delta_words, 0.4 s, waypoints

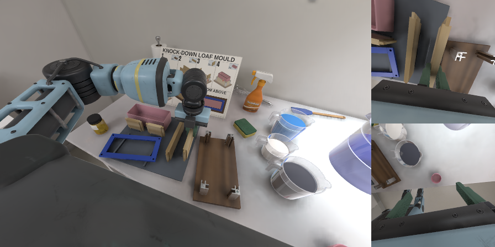R 417 198 29, 0 100 0, 94 0 -34, 110. L 23 401 328, 0 100 1, 96 0 -28, 14. Base. Head 20 47. Camera 510, 0 73 69, 100 0 0

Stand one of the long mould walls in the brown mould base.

R right 1 tipaway 0 L right 50 up 60 near 30 cw 2 close 14 B500501500
